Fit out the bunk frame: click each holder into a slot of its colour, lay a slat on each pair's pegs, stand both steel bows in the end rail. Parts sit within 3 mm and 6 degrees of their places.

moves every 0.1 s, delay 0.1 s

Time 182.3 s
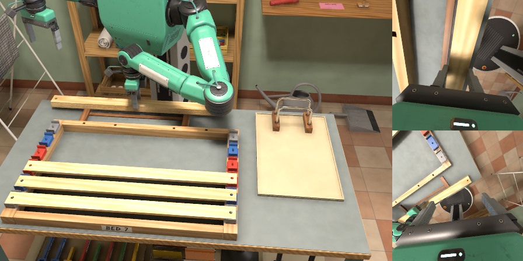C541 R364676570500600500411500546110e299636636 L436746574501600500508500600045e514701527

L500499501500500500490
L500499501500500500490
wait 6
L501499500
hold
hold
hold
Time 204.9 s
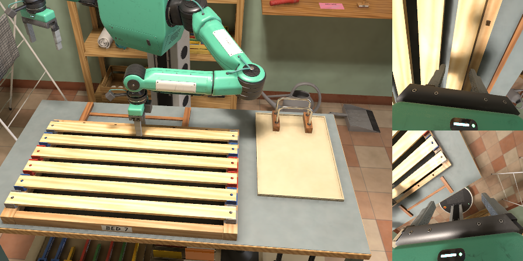C541 R364676570500600500411500546110e299636636 L445738528500600500508500600057e538689532

L519456505
L534466508e530480514
L547479510
L553491512
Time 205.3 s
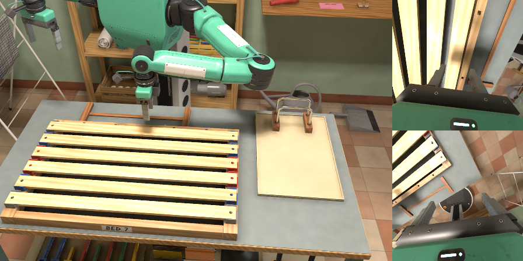C541 R364676570500600500411500546110e299636636 L455722531500600500508500600057e545682535

L555498512500500500472
L555499512
L555499512
L554499512
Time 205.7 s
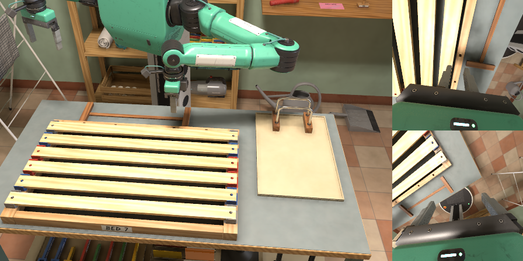C541 R364676570500600500411500546110e299636636 L481721536499600500508500600029e572674557

L554499512500500499500
L555499512
L554499512
L554499513e524484565
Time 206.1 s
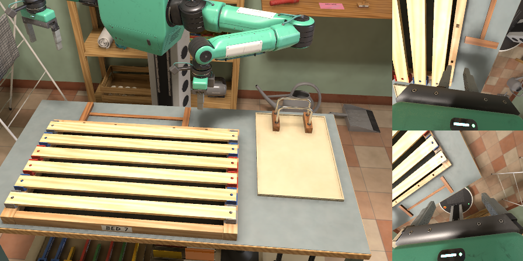C541 R364676570500600500411500546110e299636636 L502721540500600500508500600029e584668577

L554499513e517485564
L555499512e512484564
L554499512e507485560
L554499512e503488557
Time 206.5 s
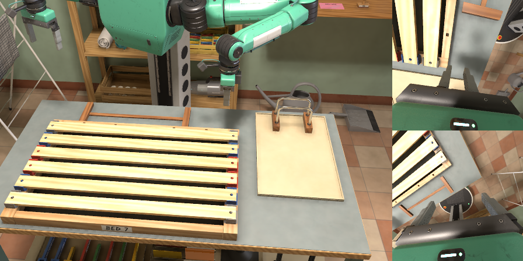C541 R364676570500600500411500546110e299636636 L525721545500600500508500600029e592660605

L554499512e499490552
L554499512e497492548
L554498512e495495542
L555498512e494497538
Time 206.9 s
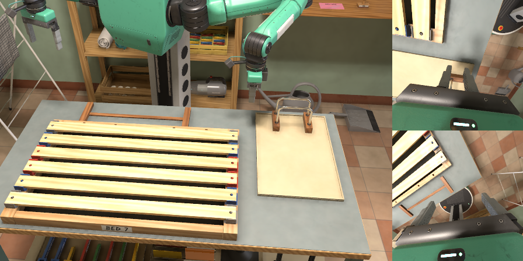C541 R364676570500600500411500546110e299636636 L548721550500600500508500600029e592656629

L555499512e494499534
L555499512e494500529
L552499512
L547500511
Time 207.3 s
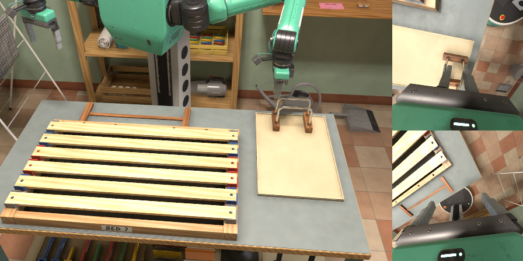C541 R364676570500600500411500546110e299636636 L574721555499600500508500600029e589655647

L538501509
L527502507500500499500
L515501504
L506500502
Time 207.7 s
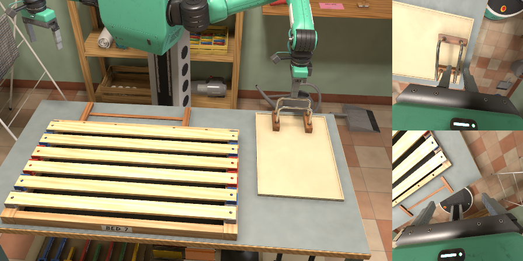C541 R364676570500600500411500546110e299636636 L586722558500600500508500600029e588655650

hold
hold
hold
hold
L499508501e501505499
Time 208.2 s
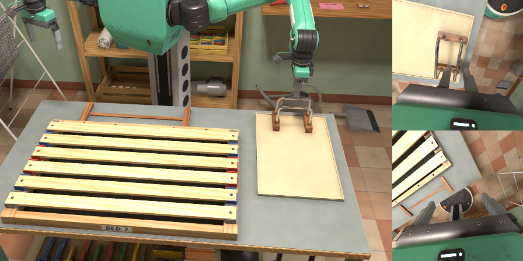C541 R364676570500600500411500546110e299636636 L587722558500600500508500600029e588655650

L499518500e502507497
L499520500e502506496
L500516501e502505497
L500509502
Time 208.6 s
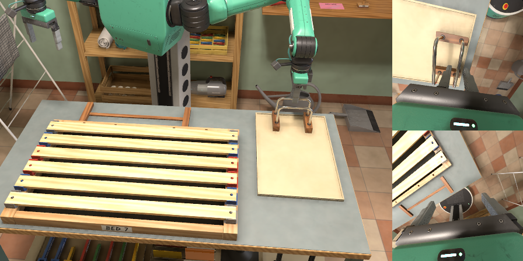C541 R364676570500600500411500546110e299636636 L587729558500600501508499600029e588657649

hold
hold
L499498501500500500472
hold
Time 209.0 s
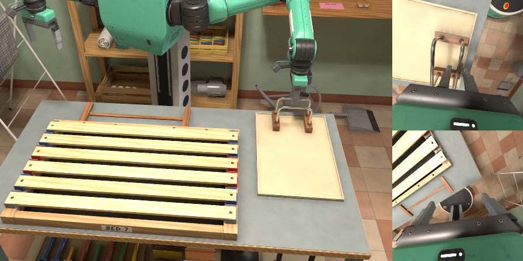C541 R364676570500600500411500546110e299636636 L587731558500600500508500600025e589658649

L500499501
hold
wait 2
L500488501
L500476501
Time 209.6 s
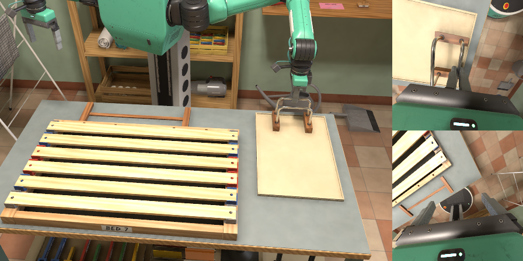C541 R364676570500600500411500546110e299636636 L587730558500600501508499600007e589657649

L499463502
L499454502e497490505
L499447501e498492501
L496447500
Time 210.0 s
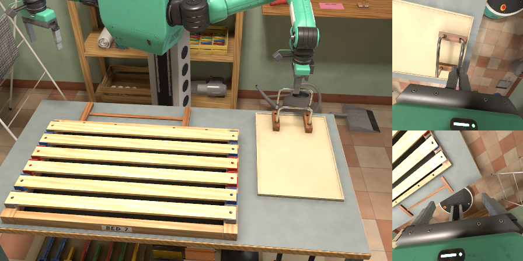C541 R364676570500600500411500546110e299636636 L586717558500600500508500600007e588654651

L480457498
L462471496
L449485494
L445495493
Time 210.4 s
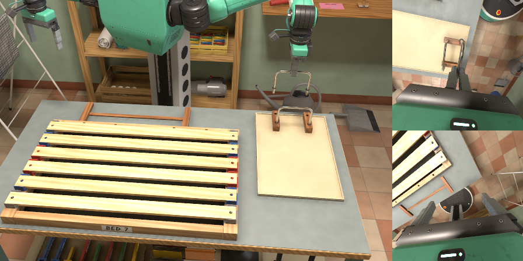C541 R364676570500600500411500546110e299636636 L579699556500600500508500600007e587649649

L444499493e506500475
L443500493
L443500492
L442500492
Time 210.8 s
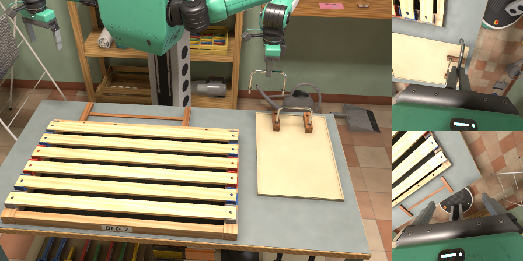C541 R364676570500600500411500546110e299636636 L555698553501600501508499600007e589648639

L442500493
L442499494e504507445
L442499494e502513438
L442500494
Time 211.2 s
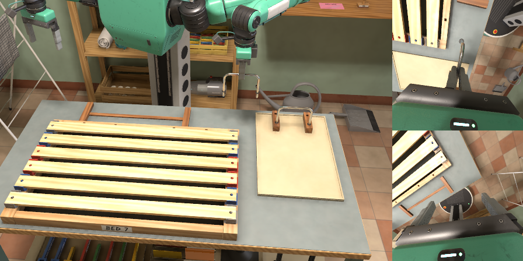C541 R364676570500600500411500546110e299636636 L531698549501600500508499600007e591648620

L443500495
L443499496
L442499497
L442499497
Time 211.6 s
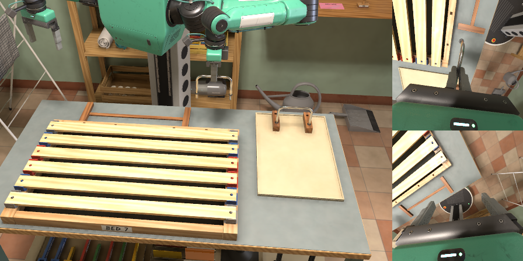C541 R364676570500600500411500546110e299636636 L507698546500600500508500600007e588657589

L442499498e447558411
L442500499e440545422
L441499500e437523434
L442499501e441503447
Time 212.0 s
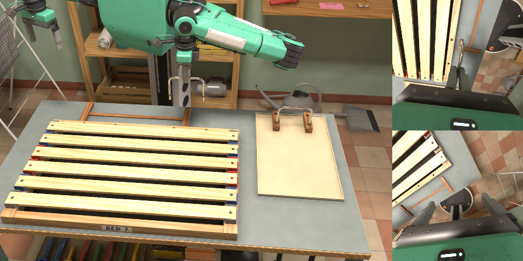C541 R364676570500600500411500546110e299636636 L483699544500600501508499600007e568679553

L442499502e444491456
L442499502e447483463
L442499501e448475469
Re499502499 L442499501e450469475
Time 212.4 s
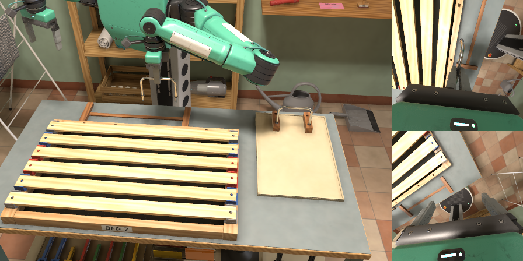C541 R364676570500600500411500546110e299636636 L458699544501600500508500600007e544677533

L443499502e450467480
L443500502e448470484
L443500501e445483486
L443500500e444495488
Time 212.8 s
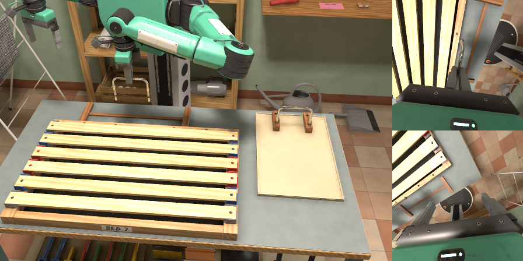C541 R364676570500600500411500546110e299636636 L431699544501600500508500600007e516662523

L443501499e442498492
L446505499
L459518499
L475533500
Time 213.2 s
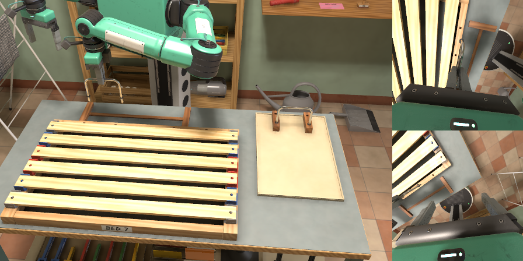C541 R364677570500600500411500546110e299636636 L410700544501600500508500600007e498661520

L490542500
L499542499
L502534500
L501523501
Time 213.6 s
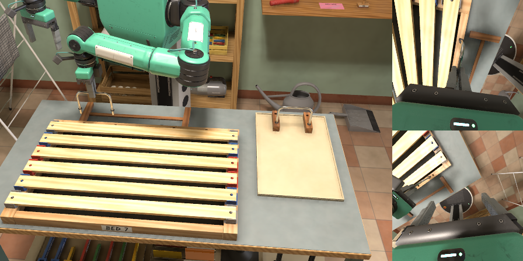C541 R364676570500600500411500546110e299636636 L404718544501600500508500600007e493671520

L501511501
hold
hold
hold
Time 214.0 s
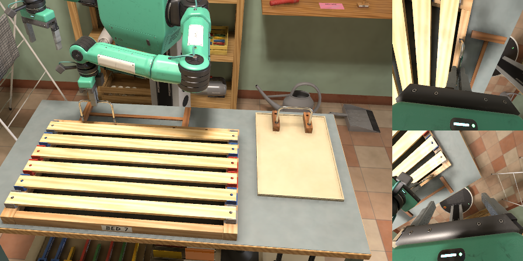C541 R364676571500600500411500546110e299636636 L404722544500600500508500600007e493673520

hold
hold
L501499500
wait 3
L501500501
L500502501500500499500
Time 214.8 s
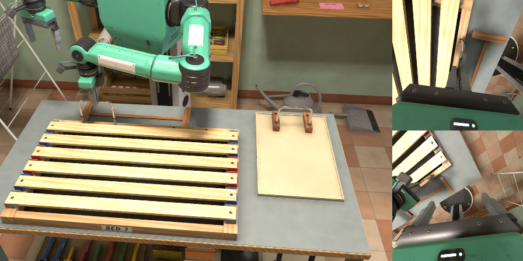C541 R364676570500600500411500546110e299636636 L404722543500600500508500600007e493673520

L500504501
L500504501499500499500
L500504500
L500504501
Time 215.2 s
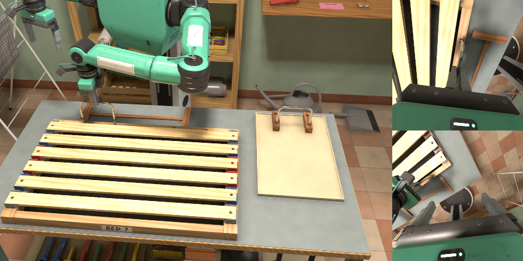C541 R364676570500600500411500546110e299636636 L404724543502600499508500600007e493674520

L500504501
L501504501
L501504501
L501504501
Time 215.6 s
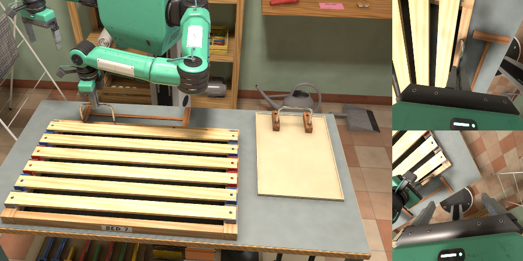C541 R364676571500600500411500546110e299636636 L404726543502600499508501600007e492675520

L501504501
L501505500
L501505500
L500504501
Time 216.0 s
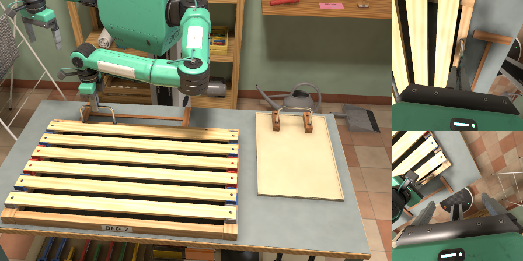C541 R364676571500600500411500546110e299636636 L404729543502600499508501600007e492676520

L500503501
hold
L501500501
hold
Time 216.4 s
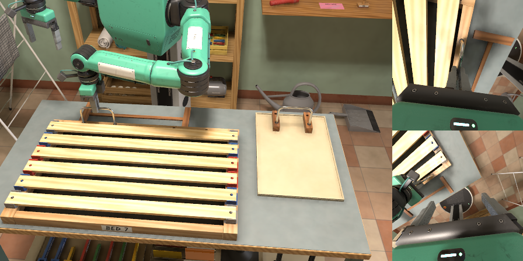C541 R364676571500600500411500546110e299636636 L404730543501600499508501600007e493677520

hold
L501500501500500499521
hold
hold
hold
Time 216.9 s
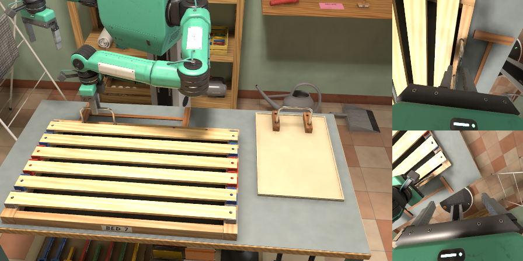C541 R364676571500600500411500546110e299636636 L404730543502600499508501600028e492677520

L503493501
L506482501
L518476500
L536478499
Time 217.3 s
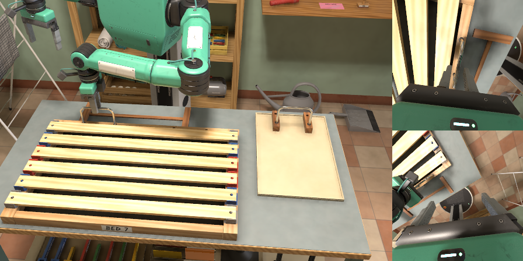C541 R364676570500600500411500546110e299636636 L405726543502600499508501600028e495674520

L550485498e552491503
L557493498
L558498498501500500500
L556500497
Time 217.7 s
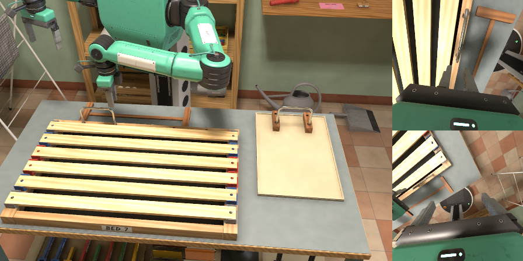C541 R364676571500600500411500546110e299636636 L426721543502600499508501600028e519672523

L556500497
L557500498
L557499498
L557499497e558496534
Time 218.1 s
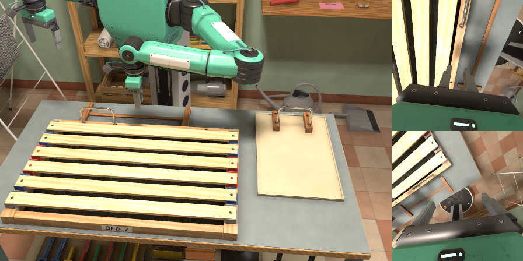C541 R364676570500600500411500546110e299636636 L447721541501600500508500600028e538672530

L556499498
L556499498500500500500
L556499499
L556499499
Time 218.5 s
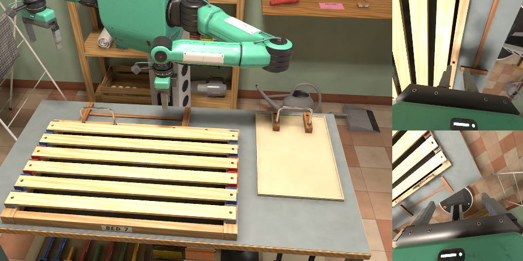C541 R364676570500600500411500546110e299636636 L471721540501600500508500600028e563672547

L556499500
L556499501
L556499501
L556499501
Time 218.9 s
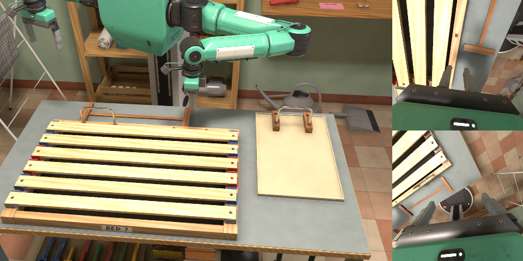C541 R364676570500600500411500546110e299636636 L495721540501600500508500600028e582671572

L556499502
L556499503e518498558
L555499504e513500555
L555499504e509499552
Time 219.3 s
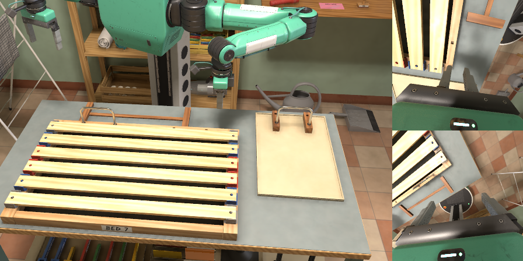C541 R364676570500600500411500546110e299636636 L519721540501600500508499600028e591669598

L556499503e506498548
L556499504500500500500e503501544
L556499505e500501538
L556499505e499500534
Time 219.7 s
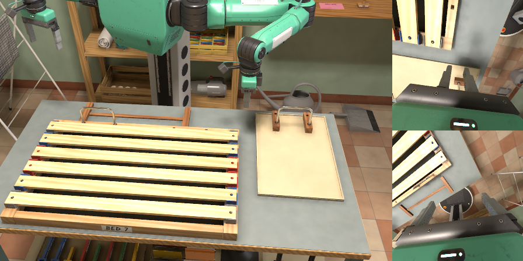C541 R364676570500600500411500546110e299636636 L545721542500600501508499600028e594669623

L556499504e498498528
L556498504e498498525
L554498504e498500520
L550499503e499501514
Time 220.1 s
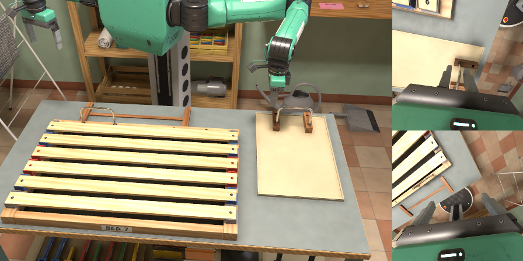C541 R364676570500600500411500546110e299636636 L566721543500600501508499600028e593669632

L540501502
L528502502
L516503502
hold
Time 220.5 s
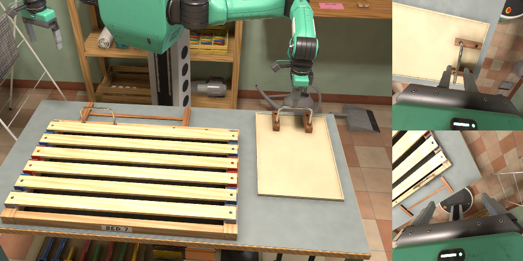C541 R364676570500600500411500546110e299635636 L585722544500600501508499600028e592669637

hold
hold
hold
hold
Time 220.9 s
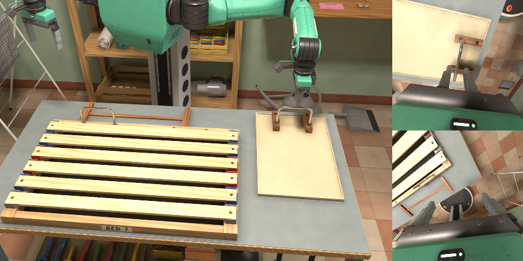C541 R364676570500600500411500546110e299635636 L585722544500600501508499600028e592669637

L498498501
hold
hold
hold
L500509501e501508499
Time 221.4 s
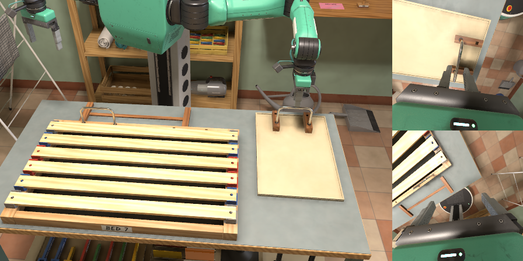C541 R364676570500600500411500546110e299635636 L585722544500600501508499600028e592668637

L500518501
L500520501
L499515501
L499509501
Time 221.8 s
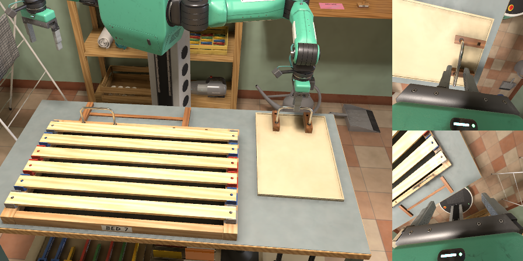C541 R364676570500600500411500546110e299636636 L585729544500600501508499600028e593671637

hold
hold
L500498501499500500472
hold
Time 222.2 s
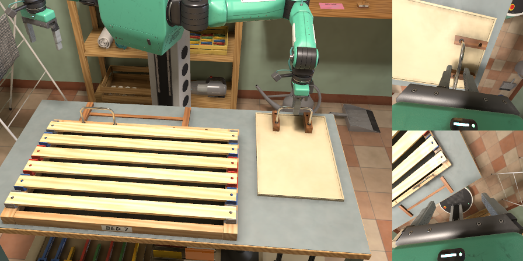C541 R364676570500600500411500546110e299636636 L585731544501600501508499600028e593671636

L500499502500500500500
hold
hold
hold
L499488501
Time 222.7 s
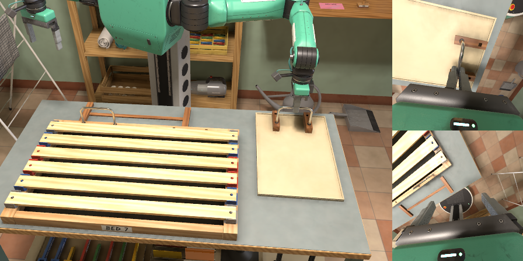C541 R364676570500600500411500546110e299636636 L585730544500600500508500600007e592671637

L499476501e501499499
Re501500499 L495464501e500497498
Re501501499 L489459501e501496495
L471468499e502497490
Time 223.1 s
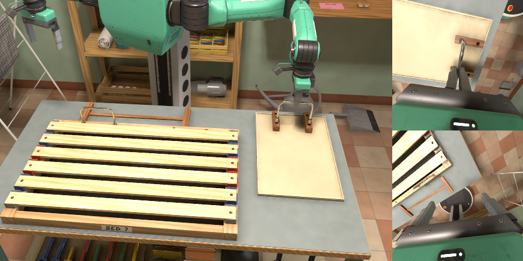C541 R364676570500600500411500546110e299636636 L585722544500600500508500600007e592670637

L453483497
L444494496
L442499497e502500475
L442499497e502503471
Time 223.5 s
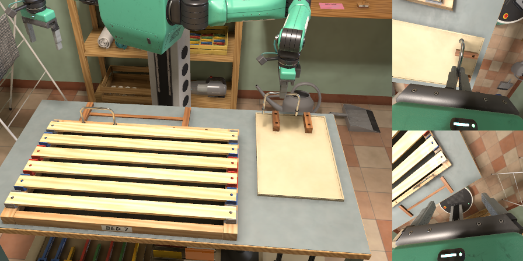C541 R364676570500600500411500546110e299636636 L565714542501600501508499600007e594668629

L442499497e502503467
L442499497
L442500497
L441500497
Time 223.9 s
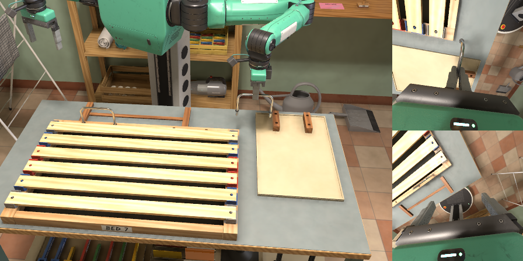C541 R364676570500600500411500546110e299636636 L541714540501600500508500600007e594668613

L441499497e493501447
L442499497e489504443
L443499496e484504440
L442499496
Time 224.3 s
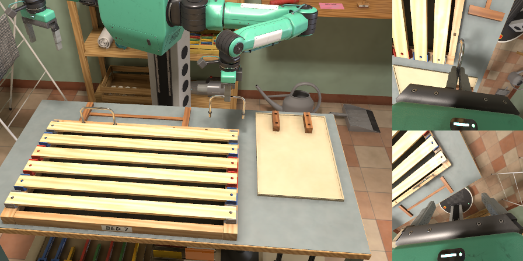C541 R364676570500600500411500546110e299636636 L519714538501600500508500600007e591669596

L443501497
L448506498
L457512498
L474516500
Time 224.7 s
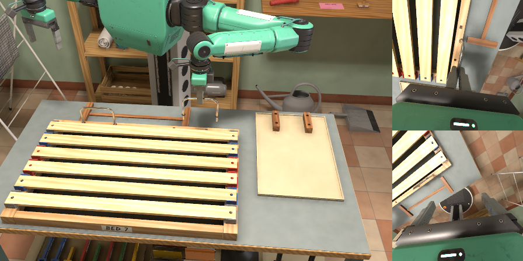C541 R364676570500600500411500546110e299636636 L496715536501600500508500600007e581670571

L489516501
L498510502
hold
hold
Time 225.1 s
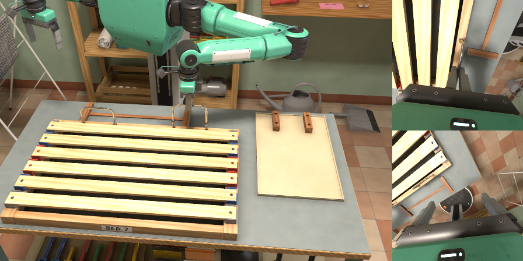C541 R364676570500600500411500546110e299636636 L489722536501600500508500600007e577672564

hold
L500500501
L500502501
L500504501
